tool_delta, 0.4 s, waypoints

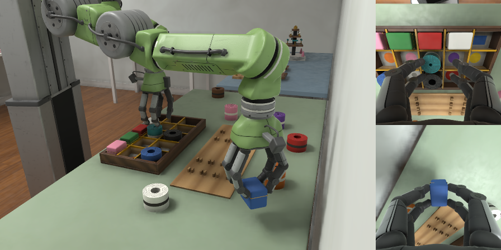R 120 353 544, 0 100 0, -97 0 -26, 30, tips 18 -22 146, 18 24 147, -18 24 146, -18 -22 146. L -107 358 949, 0 100 0, 43 0 90, 54, tips 19 35 147, 18 -35 147, -18 -35 147, -18 35 147. Base. Camera 439, -1 38 93, 100 3 0

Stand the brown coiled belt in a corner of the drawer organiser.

R406513484500500513485t500514495i500479493m500480494r500518494 L491594499500500515501t500500500i500500500m500500500r500500500
